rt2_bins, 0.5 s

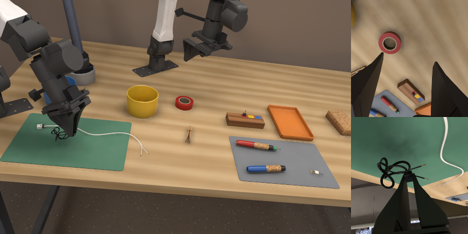R 298 -178 863, 49 21 -85, -38 92 1, 11. L 284 265 981, -6 -1 -100, -1 100 -1, 75. Camera 879 -411 1379, -55 59 -59, 65 74 13

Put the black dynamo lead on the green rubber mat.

0 128 128 124 129 130 129 252 128 128 128 128 128 128 0
